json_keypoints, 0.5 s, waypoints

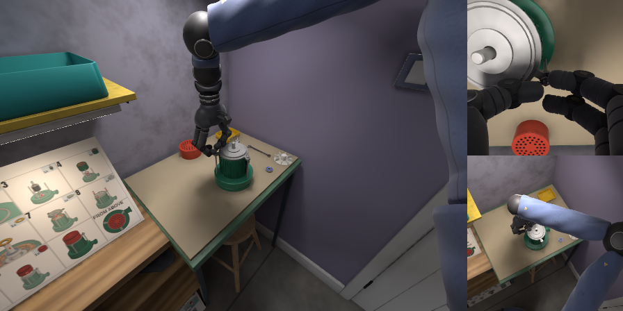R 680 -25 163, 0 0 -100, -56 83 0, 1, tips 0 -13 158, 15 12 160, -15 8 158. Base. Head -8 36. Camera 143 -17 534, 80 -12 -60, -15 -99 0
{"arm": {"points": [680.5, -24.0, 282.7, 685.8, -33.1, 162.7, 674.3, -16.0, 162.7], "thumb": [0.0, -13.1, 158.4], "index": [15.2, 12.1, 160.5], "middle": [-15.2, 7.9, 158.4]}, "base": [0.0, 0.0, 0.000], "head": [-0.147, 0.632]}

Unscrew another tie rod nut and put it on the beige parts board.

{"arm": {"points": [673.8, -18.8, 283.0, 683.6, -19.9, 163.0, 663.7, -18.9, 163.0], "thumb": [0.0, -9.0, 156.5], "index": [15.2, 6.8, 158.6], "middle": [-15.2, 6.5, 158.3]}, "base": [0.2, 0.0, 0.000], "head": [-0.145, 0.632]}
